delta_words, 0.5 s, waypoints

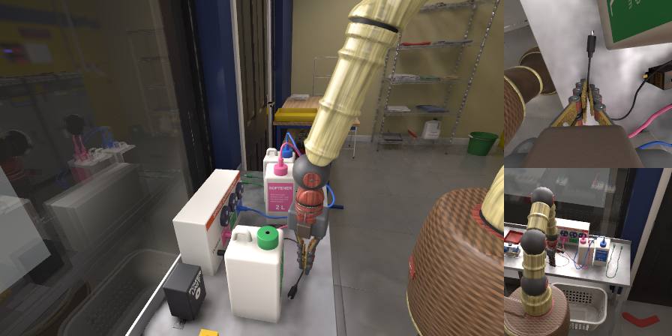R 119 516 460, 0 100 0, -91 0 42, 3. Camera 539, -2 44 90, 100 5 0

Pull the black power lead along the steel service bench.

R right 31 away 40 ccw 3 close 3
